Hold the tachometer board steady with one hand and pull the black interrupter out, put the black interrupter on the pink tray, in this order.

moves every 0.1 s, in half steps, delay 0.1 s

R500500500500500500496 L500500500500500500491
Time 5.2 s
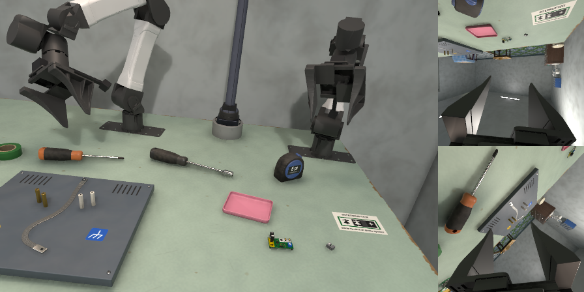C525 R422573417526567431583448480075 L566560408466549419588487455075

R505500496498498501500 L498500497501500502500
R514498492498492501495 L494502489505498503490
R534494481495482504500 L486506476512496511500
R558490467491468507496 L474512457522494518491
R581488454485458510500 L463514437528490529500
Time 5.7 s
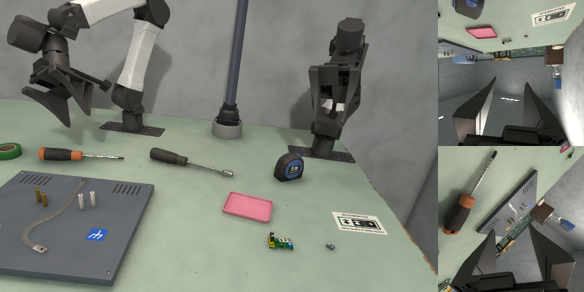C525 R425573416529567432584447484062 L566562407467552421589489456048

R594486441482452512496 L454512422530488535491
R601486431478448515500 L445508414528488542500
R604488422478448515495 L440506408528488544491
R605490417478450515500 L437510404526486546500
R604488410476452514496 L437518402529486546491
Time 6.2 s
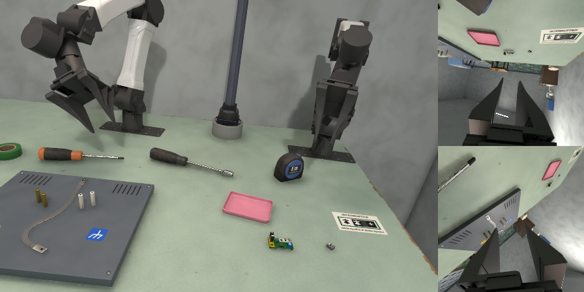C525 R443572408547564440586451515053 L560569396465565432592510463030

R606488406473452514500 L436520400526486546500
R609490406471452515496 L436522400526484546492
R612494406471450515500 L436526400528484544500
R614498405471448515496 L436530400528484544494
R616502405470448516500 L437534402530484545500
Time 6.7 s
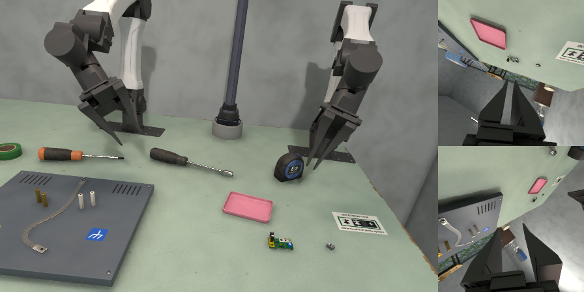C525 R465573395562562451578459547041 L550578381458571444591535477004

R616506405470446516495 L440538405530484545495
R617510410468446515500 L442540411529484543500
R617514412470444514496 L445536418528484542500
R615518417470444514500 L448530429523486535500
R613522421471442515496 L455522436516490530500
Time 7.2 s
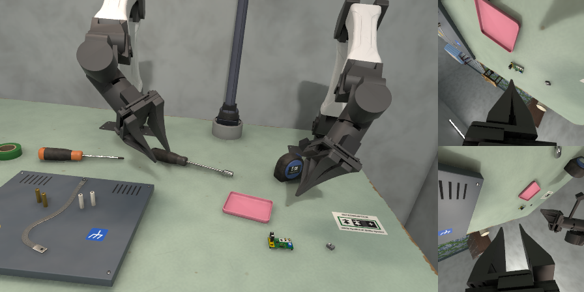C525 R482575383569561463565470570032 L543587371450573454585552491000

R614526428473442514500 L462514446
R611530437476440514496 L470508455504496518500
R607538448478438515500 L477502465
R602544458481438515500
R596550467484436515500
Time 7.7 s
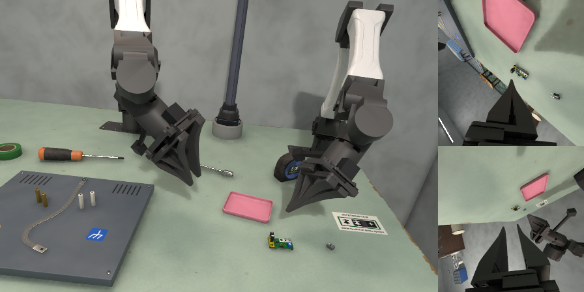C525 R501578369574562474542486589024 L539590366446572456581558496000

R591552474487436516500
R582554481488436514500
R574554487490440516500
R562554497493448513500
R552554505499460511500
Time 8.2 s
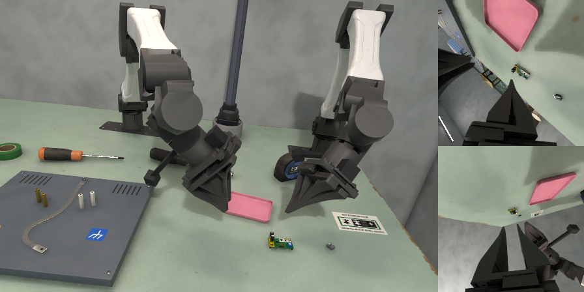C525 R515584361575565489515499599024 L539590365446571456581559496000

R540552512
R531546514
R523538513
hold
hold
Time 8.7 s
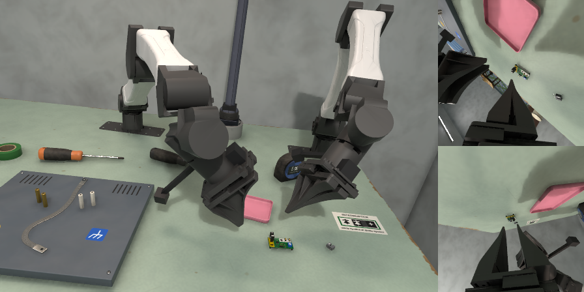C525 R520589361573568497505499600024 L539590365446571456581559496000

R509512505503494500500
hold
hold
hold
R515518506504498502500 L492498483501498504500
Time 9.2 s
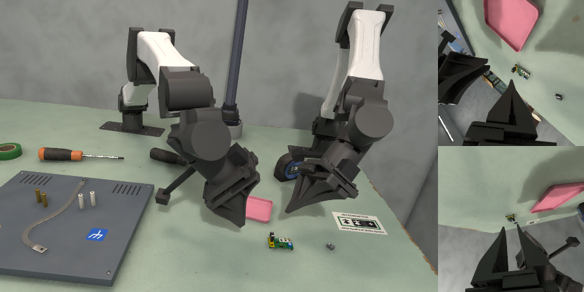C525 R520589361573568497504500600024 L539590365446571456581559496000

R525520503502498503500 L491504479504496505500
R544524501 L489512470508494504500
R561526500501498504500 L487522464511492504500
R569532504501498504500 L487532462514492504500
R570540508501498504500 L487538464515490506500
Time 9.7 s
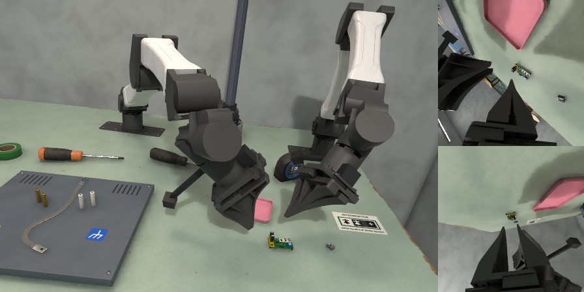C525 R527589359574567497502503600024 L537591362446572457580560499000

R560546514 L489540470515492506500
R545548515505500506500 L490538475514492504500
R529542510 L491528479
R515534506 L492518481
hold
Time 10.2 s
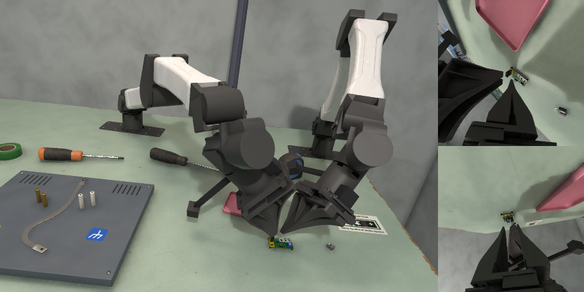C525 R536593360574567498500504600024 L536598359447575460580560507000

R500522503
hold
hold
R497528502 L496512488500498503500
R497532502504502505500 L496524488502498503500
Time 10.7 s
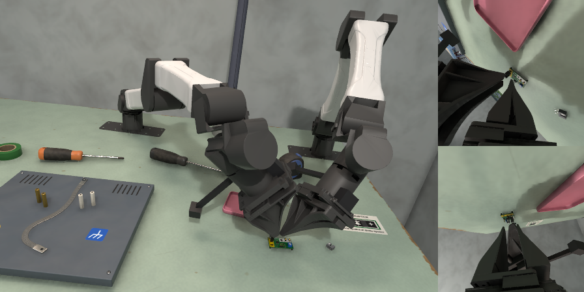C525 R536593360574567497500504600024 L536598359447575460580560507000

R497536502 L496530488
R497538502504504505500 L496534488504498502500
R497538502 L494528489
R500516497500504503500 L495522491
R498510497 L500526497504498499500
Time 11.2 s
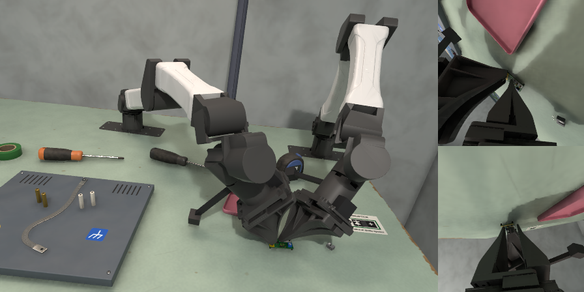C525 R537597360574568498500502600024 L536601358447575461579560508000

L507542509509498495500
L519564531518498488500
L529584549526498482500
L531588555528498480500
L531588555
R497510502
hold
hold
R498508504
R498504504502502503500
R498502504
R498500507
R498498507
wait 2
R498486504501502502500
R500474503498502501500
R500468503497502500500
R501462502
R501462502
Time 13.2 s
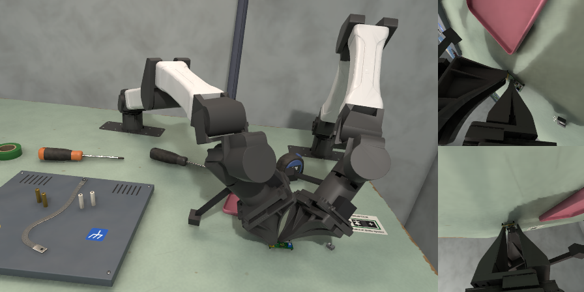C525 R536597360573568498500503600024 L536602358447576461580560508000

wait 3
R503466500496502498500
R503464500
R502462499
hold
hold
R503462500496502498485 L537598565533498477500
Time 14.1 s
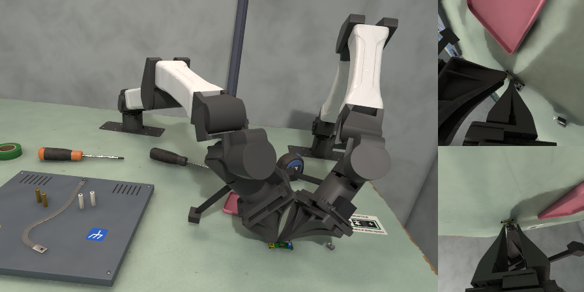C525 R536596360573568498500503600024 L536602358447576461580560508000

R502462499 L545610579539498472500
R502456493492500496500 L552622594545496467500
R503446488489500493495 L558632605550496463500
R501424479487502490500 L559634606
R499402470482502486500
R500384464479504483504 L560634605
